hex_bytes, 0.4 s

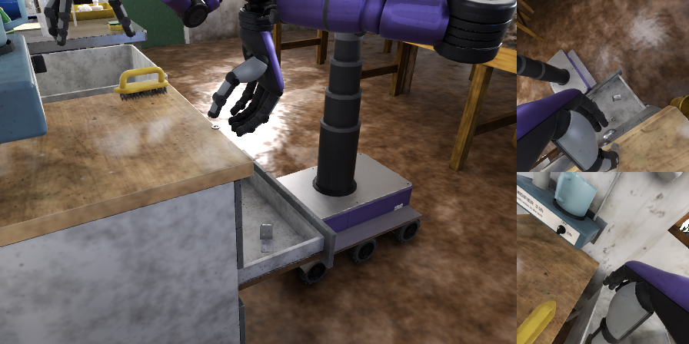R -489 270 1266, 0 100 0, -88 0 -48, 168, tips 26 -18 216, 37 182 218, 7 183 219, -22 184 213, -49 181 180. L -72 431 989, -62 74 -28, -62 -67 -40, 69, tips 27 -27 218, 36 -122 219, 7 -122 219, -22 -123 213, -48 -126 191. Camera 1312, 0 51 86, 100 0 0

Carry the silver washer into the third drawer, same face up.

8008008008008008000008008008008008008008008008008008008008008008007EC82180773172B723A258008008007FF8548008018548008018548007FF854800
